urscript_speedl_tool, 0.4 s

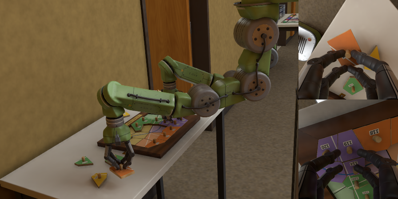R 52 608 1474, 0 100 0, -70 0 -71, 31, tips 18 -22 147, 18 25 147, -18 19 146, -18 -20 146. L -156 579 1029, -1 100 0, -99 -1 -12, 8, tips 18 11 146, 18 -13 146, -18 -7 146, -18 5 146. Base. Camera 657, -3 32 95, 100 10 0

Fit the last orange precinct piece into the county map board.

speedl(in_tool([-0.114, -0.068, -0.046, 0.00, 0.00, 0.36]), a=5) # right
rq_move(193) # right
set_thumb([0.000, 0.000, 0.000]) # right
set_index([0.000, -0.009, 0.001]) # right
set_middle([0.000, 0.000, 0.000]) # right
set_ring([0.000, -0.003, 0.001]) # right
speedl(in_tool([-0.189, -0.079, -0.006, 0.00, 0.00, 0.79]), a=5) # left
rq_move(255) # left
set_thumb([0.000, 0.000, 0.000]) # left
set_index([0.000, 0.000, 0.000]) # left
set_middle([0.000, 0.000, 0.000]) # left
set_ring([0.000, 0.000, 0.000]) # left
set_base([0.000, 0.000, 0.000])
